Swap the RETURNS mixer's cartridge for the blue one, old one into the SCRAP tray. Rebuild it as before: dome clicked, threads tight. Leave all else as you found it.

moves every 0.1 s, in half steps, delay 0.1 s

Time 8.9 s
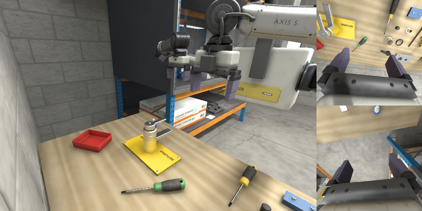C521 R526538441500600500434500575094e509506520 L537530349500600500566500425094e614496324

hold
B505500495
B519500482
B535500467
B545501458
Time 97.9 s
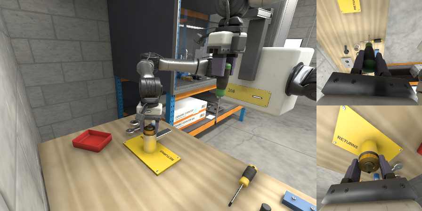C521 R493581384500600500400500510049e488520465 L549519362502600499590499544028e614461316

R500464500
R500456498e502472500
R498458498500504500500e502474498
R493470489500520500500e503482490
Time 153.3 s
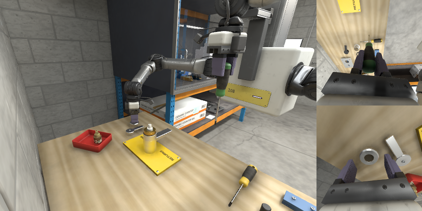C521 R467599445500600500521500402072e497524515 L549519362502600499590499544028e615460317

R500500500
hold
hold
R500516498500510498500e497500494
R500532498500518498500e493506485
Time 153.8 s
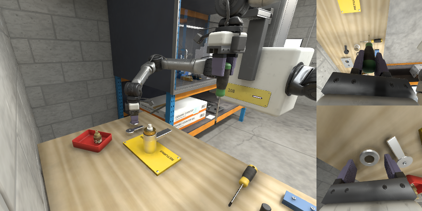C521 R467599445500600500520500402072e497524515 L549519362502600499590499544028e614460316

R502538498500514500500e493508485
R502534498e495512490
R500520500
hold
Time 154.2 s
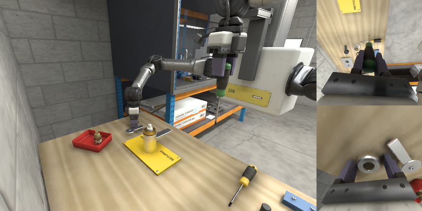C521 R468607444500600500512500401072e496526513 L549519362502600499590499544028e615460317

hold
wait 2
R500500500500500500460
R500500500500500500460
R500500500500500500460
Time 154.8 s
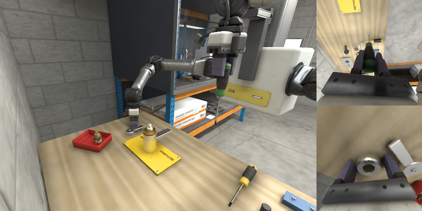C521 R467607444500600500512500401069e496526513 L549519362502600499590499544028e615460317

R500500500500500500460
R500500500500500500460
R500500500500500500490
R500500500500500500490
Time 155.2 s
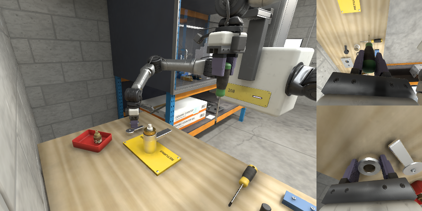C521 R467607444500600500512500401054e496526513 L549519362502600499590499544028e615460317

R500500500500500500490
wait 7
R500484500
R500468500
R502446494
R507428487
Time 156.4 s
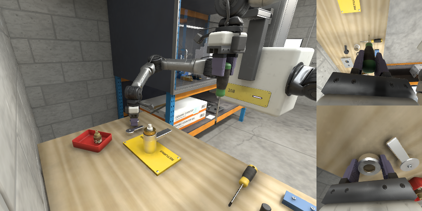C521 R468601444500600500512500401054e497524514 L549519362502600499590499544028e615460317

R515410465
R523404442
R533414418e481456444
R540430403
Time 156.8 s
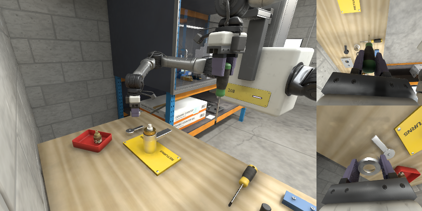C521 R472582433500600500512500401054e495517509 L549519362502600499590499544028e615460317

R545444393
R547456390
R548468388
R548478386e487476393
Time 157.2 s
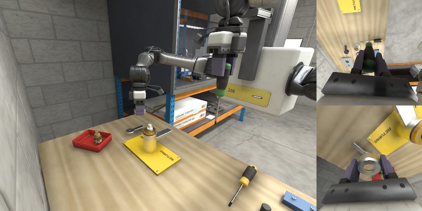C521 R482572410500600500512500401054e490511490 L549519362502600499590499544028e614460317

R550486386
R545492393
R537502413
R527508436
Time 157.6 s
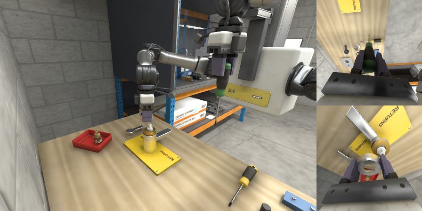C521 R491571388500600500512500401054e490508468 L549519362502600499590499544028e615460317

R515508467
R505504490500500500500
hold
hold
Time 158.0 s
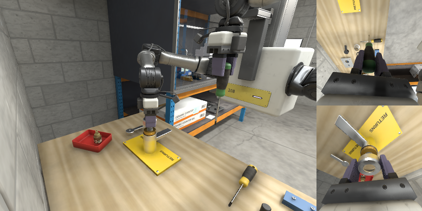C521 R493572384500600500512500401054e490509464 L549519362502600499590499544028e615460317

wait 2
R498502500
R498508500
R500524500
R500540500
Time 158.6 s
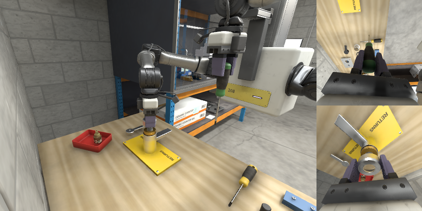C521 R493573384500600500512500401054e490510464 L549519362502600499590499544028e615460317

R500548500
R500544500
R500534500
R500526500
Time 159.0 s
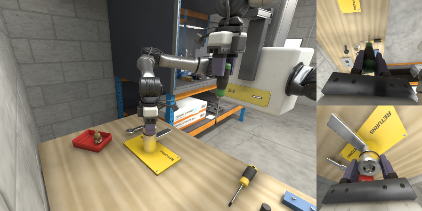C521 R493582384500600500512500401054e489515463 L549519362502600499590499544028e615460317

R500520500e500502494
R498526500
R498528500
hold
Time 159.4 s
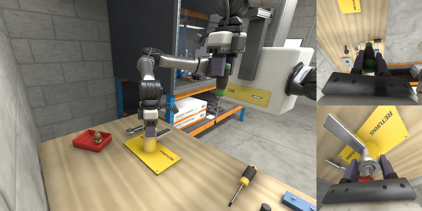C521 R493583384500600500512500401054e489514462 L549519362502600499590499544028e615460317

hold
R498522500
R498514500
R498506500
R498498500
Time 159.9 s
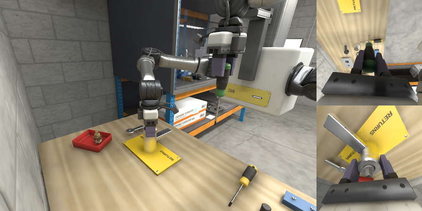C521 R493583384500600500512500401054e489514463 L549519362502600499590499544028e615461317

hold
R498496500
hold
hold
R498496500500500500518
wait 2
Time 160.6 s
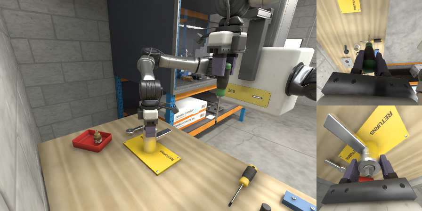C521 R493583384500600500512500401054e489514463 L549519362502600499590499544028e615460317

hold
hold
R502502500
hold
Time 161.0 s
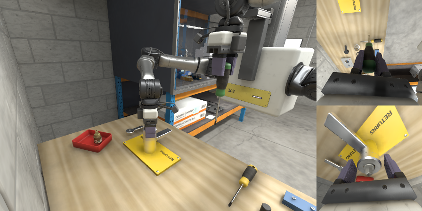C521 R493582384500600500512500401072e489514463 L549519362502600499590499544028e615460317

hold
R500482500500500500490
R500462500
R500450500
R496454504500498500500
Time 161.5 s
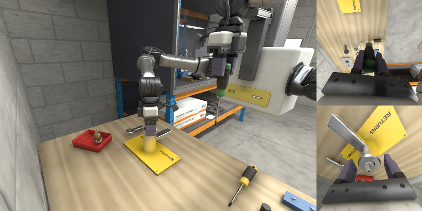C521 R493577384500600500512500401067e490511464 L549519362502600499590499544028e615460317

R480468526500484500500
R457482555500470500500
R437500583502460500500
R424516598500458500500
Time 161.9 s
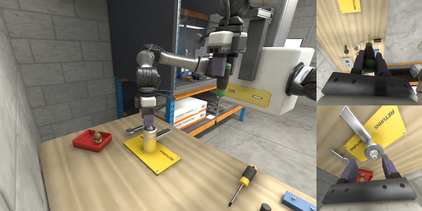C521 R487571392500600500526500404062e489510474 L549519362502600499590499544028e615460317

R421536602500458500500e502524591
R426552598500460500500e505528581
R437574583500464500500e505536561
R450590566500468500500
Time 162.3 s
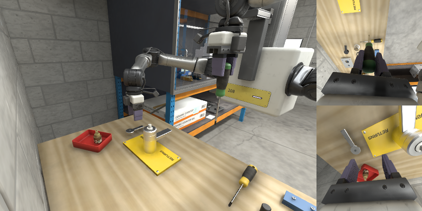C521 R471580412500600500553500415062e490516491 L549519362502600499590499544028e615460316

R469588540500478500500
R487570517500486500500
R496540506
R498514502500498502500
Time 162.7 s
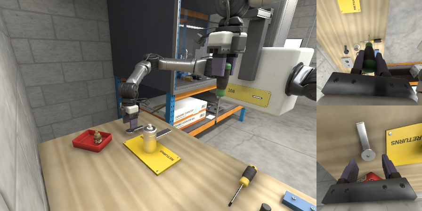C521 R466596420501600500565499424062e490524493 L549519362502600499590499544028e615460317

hold
hold
hold
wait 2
R500520498
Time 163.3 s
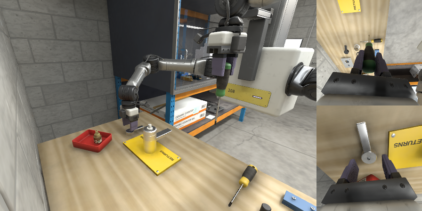C521 R465597420500600500566500424062e490524493 L549519362502600499590499544028e615460317

R500540498
R502550498
R500544498
R500526500
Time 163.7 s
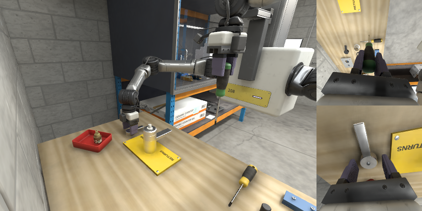C521 R466605420500600500565500424062e489528491 L549519362502600499590499544028e615460317

hold
R500500500
hold
hold
R500500500500500500460
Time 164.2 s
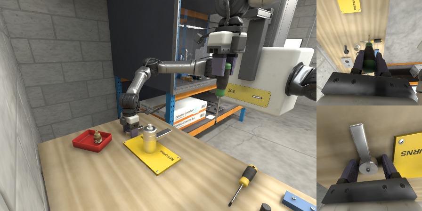C521 R466607420500600500565500424062e489529491 L549519362502600499590499544028e615460317

R500500500500500500460
R500500500500500500460
R500500500500500500460
R500500500500500500460
R500500500500500500460
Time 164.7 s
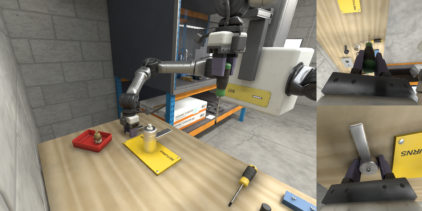C521 R466607420500600500566500424044e489529491 L549519362502600499590499544028e615460317

R500500500500500500490
R500500500500500500490
R500500500500500500490
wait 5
R500484500
R500468500
R500446496
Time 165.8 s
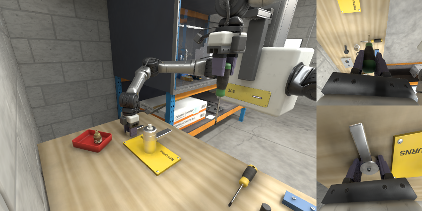C521 R466604420500600500565500424043e489527492 L549519362502600499590499544028e615460317

R505430492e502462504
R514412479500502500500
R525402464
R541406445502502500500
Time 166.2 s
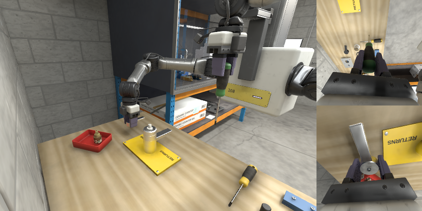C521 R468587416500600500565500424043e490519492 L549519362502600499590499544028e615460317

R554418430
R563436419500504498500
R567452415500504498500e498468428
R567468413500504500500e501470422
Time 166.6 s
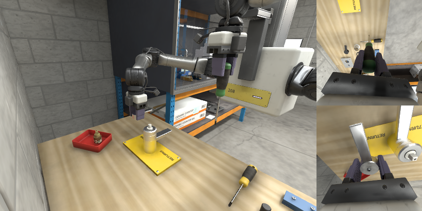C521 R481573400500600500563500422043e489512480 L549519362502600499590499544028e615460317

R565484415
R554498430500502500500
R538506451500502498500
R518506475
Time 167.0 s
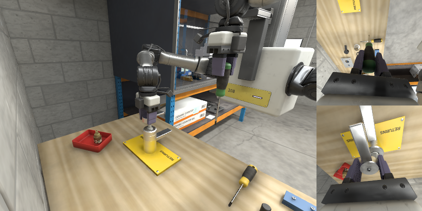C521 R492571385500600501562501421043e490510465 L549519362502600499590499544028e615460317

R507502493498502500500
hold
hold
R498498500
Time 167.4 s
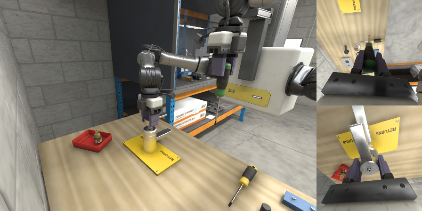C521 R493572384500600500561500421043e490510464 L549519362502600499590499544028e615460317

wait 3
R500502500
R500506500
R500512500
R500514500
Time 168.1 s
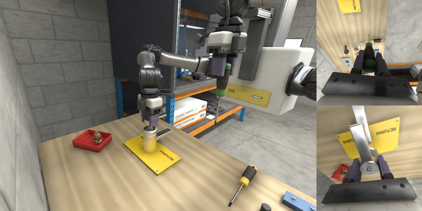C521 R493572384500600500561500421043e490510464 L549519362502600499590499544028e615460317

R500510500
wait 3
R500502498
R500504498
R500506498
R500508498
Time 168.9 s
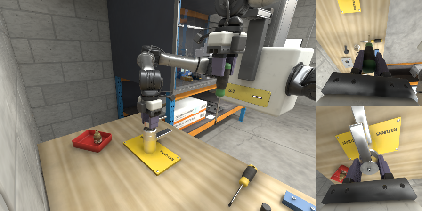C521 R493574384500600500561500421043e489511464 L549519362502600499590499544028e615460317

R500510498
R500514498
R500520498
R502524500
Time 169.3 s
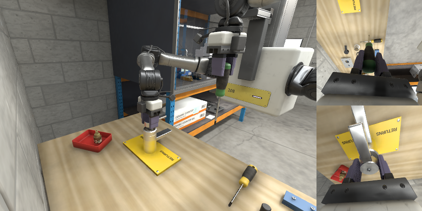C521 R493575384500600500561500421043e489512464 L549519362502600499590499544028e615460316

R500514498
R500508500
hold
hold
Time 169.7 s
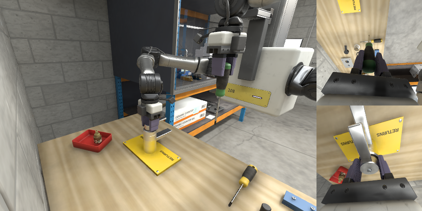C521 R493577384500600500561500421043e489513464 L549519362502600499590499544028e615460317

hold
R500506498502500500519
hold
hold
hold
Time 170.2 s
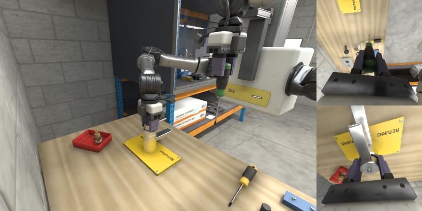C521 R493577384500600500561501421043e489513464 L549519362502600499590499544028e615460317

hold
hold
hold
hold
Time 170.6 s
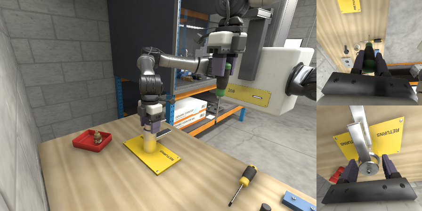C521 R493578384500600501561501421062e489513463 L549519362502600499590499544028e615460317

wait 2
R500482500500500500490
R500466500 L496500502
R500458500 L471500512500504500500
R500460502498502496500 L444502523500510502500
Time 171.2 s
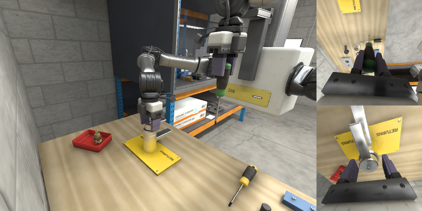C521 R493574384500600501561501421057e490510464 L548519362502600499590499544028e612461317

R498462502497518484500 L417502537500518502500
R494464501497536470500 L400504544500524500500
R488468501500548456500e497510514 L392506547500530500500
R482472504502554448500e497514516 L390508549500538502500
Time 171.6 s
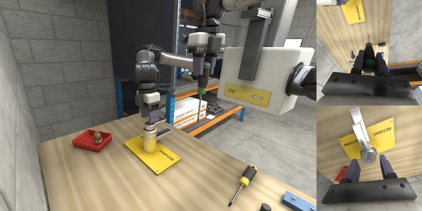C521 R493566384515599497546491412052e489511467 L530519370502600499595498531028e594465327

R475474506506554446500e495524508 L388510549500548502500
R469476507510552447500e496528504 L390514547500556502500
R459480509515550445500 L396518545500566502500
R449480510518544449500 L406522540500572502500e426556568
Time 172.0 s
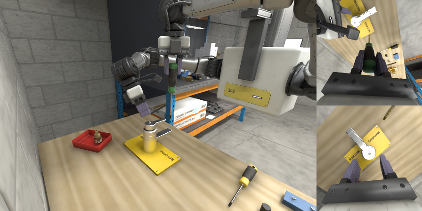C521 R488561385545589491509486401052e489514468 L510521379501600499600499501028e579472337

R445486511518534457500 L429528530500568502500e445550554
R451488510513522469500 L456528518498554502500e467536531
R471496506507512485500 L481518506498532502500
R490498501
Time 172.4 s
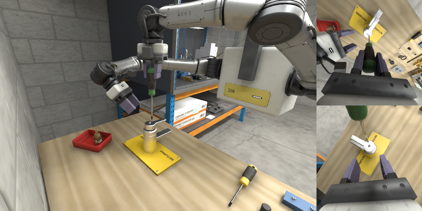C521 R476557388569571486480500402052e489519463 L494527386499600498589500454028e567483348

R500502502500500500500
hold
R500500500
hold
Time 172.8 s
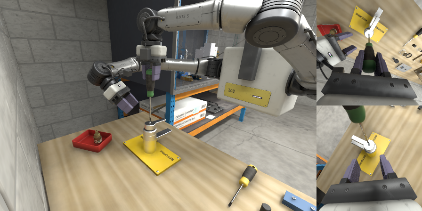C521 R476557388569571485479500402052e488520463 L494527386499600498588500452028e567483348

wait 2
L498502498
L496506498
L496512498
L500512500500508500500
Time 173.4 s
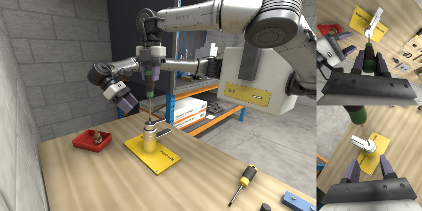C521 R476557388569571485479500402052e489520463 L494528385499600498588500452028e566484348

L502508498500540500500
L502504498500576500500e499512488
L502504496500600498500
L502504496498614500500
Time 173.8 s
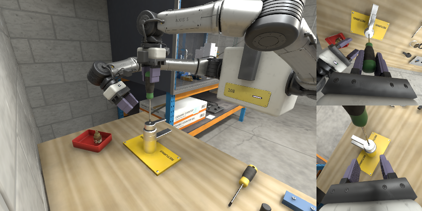C521 R476557388569571485479500402052e489520463 L494529385498600499557500418028e566486345

L500504494500618500500e495520484
L499504494500618500500
L498504496498618500500
L498504496498620500500e495520492
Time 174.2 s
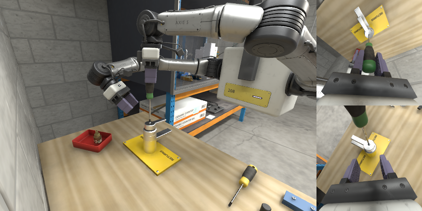C521 R476557388569571485479500402052e489520463 L494529384498600500476500403028e565491342

L496504496498620500500
L496504496500618500500e494518496
L494504498500620502500
L494504500498620502500
